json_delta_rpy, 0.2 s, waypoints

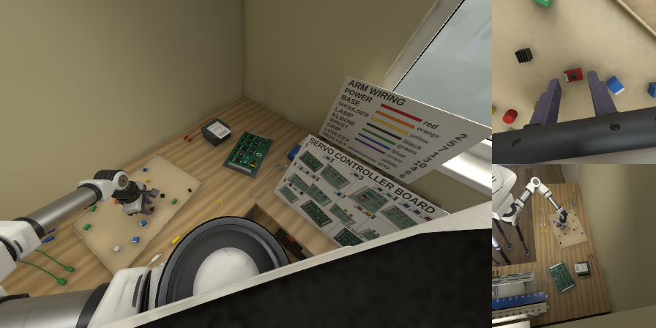R 576 303 38, 0 0 -100, -100 1 0, 36. Base. Head -15 55. Camera 240 -19 689, 56 -15 -82, -26 -97 0

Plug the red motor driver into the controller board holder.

{"arm": {"position": {"x": 0.1, "y": 0.0, "z": -7.5}, "rotation": {"roll": 0.1, "pitch": 0.5, "yaw": -0.5}}}
